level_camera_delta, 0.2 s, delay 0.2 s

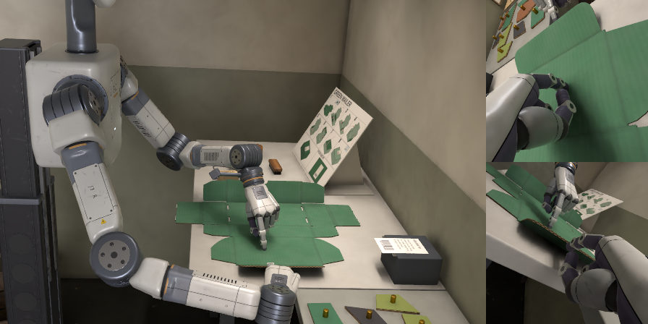R 111 750 1142, 8 83 55, 12 -56 82, 0, tips 32 78 94, 30 114 119, 5 40 64, -10 38 59, -22 38 55. L 82 735 1404, 9 100 0, -40 3 92, 0, tips 33 -78 94, 29 -111 121, 5 -40 64, -10 -37 59, -21 -37 54. Base. Camera 745, 2 35 94, 100 -5 0

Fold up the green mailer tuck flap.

R500487528500500500500i501509496m500500500r500500500l500500500 L499507501503500501500t500500500i501501501m500500500r500500500l500500500 B500500500
